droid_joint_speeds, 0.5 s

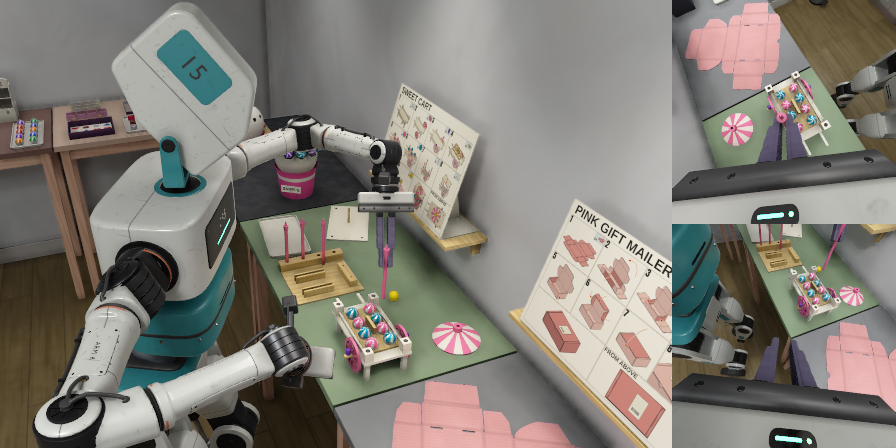R joints 116 84 -115 125 -56 63 -55, 346 -200 212, 3 64 -76, 100 -4 0, 20. L joints 89 55 -81 100 110 -75 -39, 484 162 218, 6 -49 -87, -99 -13 1, 8. Torso joints 373. Base. Camera 481 -1050 1054, -8 85 -52, 99 10 1

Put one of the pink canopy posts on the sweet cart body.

[0.00, 0.00, 0.00, 0.00, 0.00, 0.00, 0.00, 0.84, 0.05, -0.72, -0.03, -0.50, -0.13, 0.05, 0.21, 1.00, -0.001, 0.000, 0.000, 0.000]
